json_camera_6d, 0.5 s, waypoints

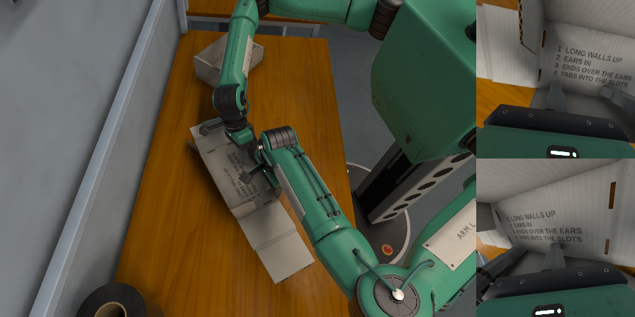R 21 5 915, 22 79 57, -42 -46 79, 0. L 83 78 854, -4 54 84, -46 -76 46, 0. Base. Camera 789, 3 -54 -84
{"right": {"position": [0.021, 0.005, 0.915], "rotation": [-0.882, 0.411, -0.230, -0.417, -0.455, 0.787], "gripper": 0.000}, "left": {"position": [0.083, 0.078, 0.854], "rotation": [-0.884, 0.371, -0.283, -0.465, -0.755, 0.462], "gripper": 0.000}, "base": [0.000, 0.000, 0.000]}

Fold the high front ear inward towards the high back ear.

{"right": {"position": [0.022, 0.012, 0.926], "rotation": [-0.882, 0.413, -0.226, -0.417, -0.461, 0.783], "gripper": 0.000}, "left": {"position": [0.048, 0.077, 0.809], "rotation": [-0.885, 0.376, -0.275, -0.464, -0.757, 0.459], "gripper": 0.015}, "base": [0.000, 0.000, 0.000]}
